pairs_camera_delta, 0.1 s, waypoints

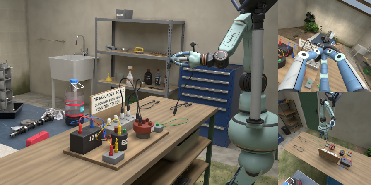R 182 -179 1613, -94 -4 35, 35 -8 93, 0, tips 0 -14 148, 5 2 149, -5 1 149. Base. Camera 1491, 3 -97 -24

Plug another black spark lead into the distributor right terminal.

position x=+0 y=+0 z=+0 rotation rx=-0.5 ry=-0.1 rz=+0.8 grip=+22 thumb thumb_x=+0 thumb_y=+20 thumb_z=-11 index index_x=-27 index_y=-14 index_z=-20 middle middle_x=+27 middle_y=-14 middle_z=-21 | base forward=+0 left=+0 turn_left=+0.0
